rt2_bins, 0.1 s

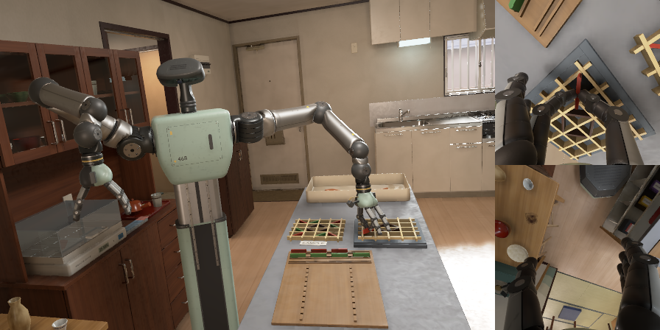R 445 -326 357, 0 0 -100, 0 100 0, 126, tips 0 -75 145, 23 74 147, 0 74 147, -23 74 147. L 280 635 67, 11 3 -99, -96 -26 -11, 0, tips 0 10 144, 23 -81 144, 0 -7 146, -23 -83 143. Base. Camera 1659 -128 687, -96 20 -20, 23 97 -11

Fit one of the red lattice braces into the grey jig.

0 128 128 128 128 128 128 0 128 128 128 128 128 128 128 128 128 128 128 128 128 128 128 128 128 129 255 128 128 128 128 128 128 128 128 128 128 129 128 128 128 128
